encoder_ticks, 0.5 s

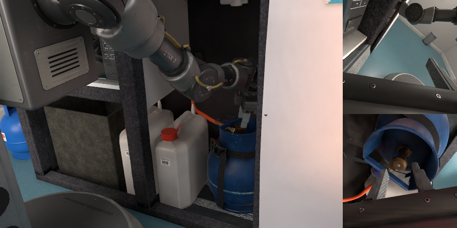R joints 46 1 25 40 2 -78 41, 690 -316 360, 17 23 -96, -86 -43 -26, 46. L joints 40 65 -67 124 -20 24 -104, 381 147 611, 4 -98 -20, -91 -12 40, 110. Torso joints 380. Camera -369 -629 889, 79 46 -41, 47 -88 -7
2570,2063,2331,2506,2074,1155,2512,46,2509,2789,1286,3461,1817,2316,863,110,380

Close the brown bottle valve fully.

2588,2072,2321,2396,2068,1267,2510,46,2509,2789,1286,3461,1817,2316,863,110,380
